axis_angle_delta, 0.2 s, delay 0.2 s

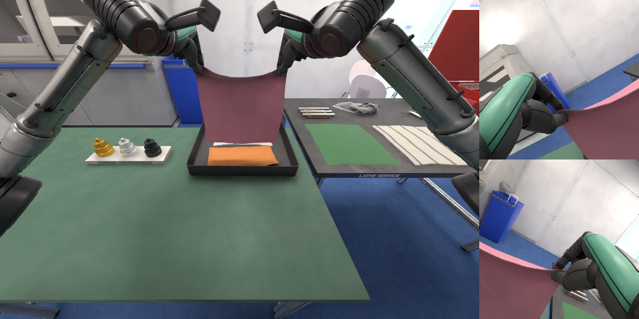R 652 -105 300, 57 13 -81, 82 -2 57, 0, tips 14 41 124, 17 51 125, 6 45 63, -10 43 56, -22 42 51. L 653 100 303, 57 -14 -81, -82 1 -57, 0, tips 15 -37 125, 17 -49 125, 7 -45 62, -10 -43 56, -22 -42 51. Base. Head 0 28. Camera 191 0 395, 75 0 -66, 0 -100 0

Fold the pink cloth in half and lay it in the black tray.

right position: 0.6 0.0 -0.2; rotation: 0.00 1.00 0.00 1.7; thumb: 0.3 1.8 -0.8; index: 0.4 -1.9 -0.9; middle: 0.0 0.0 0.0; ring: 0.0 0.0 0.0; little: 0.0 0.0 0.0
left position: 0.6 0.0 -0.1; rotation: 0.00 1.00 0.00 1.7; gripper: 0.1; thumb: 0.2 -2.0 -0.7; index: 0.4 2.0 -0.9; middle: 0.0 0.0 0.0; ring: 0.0 0.0 0.0; little: 0.0 0.0 0.0
base: 0.0 0.0 0.0
